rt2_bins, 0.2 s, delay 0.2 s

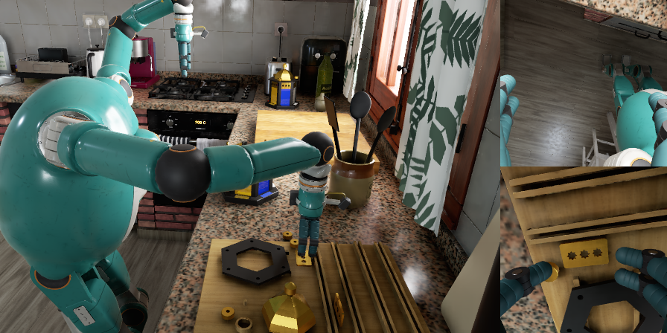R 542 -319 52, 0 2 -100, -24 -97 -2, 58, tips 0 -38 137, 12 37 138, -12 37 138. L 261 355 327, 0 0 -100, 0 -100 0, 126, tips 0 75 145, 12 -74 147, -12 -74 147. Base. Camera 302 -1084 580, 12 91 -40, 99 -12 3

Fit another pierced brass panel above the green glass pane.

0 128 128 121 128 128 128 136 128 128 128 128 128 128 128 128 128 128 128 128 128 128 128 0 128 128 128 128 128 128 128 128 128 128 128 128
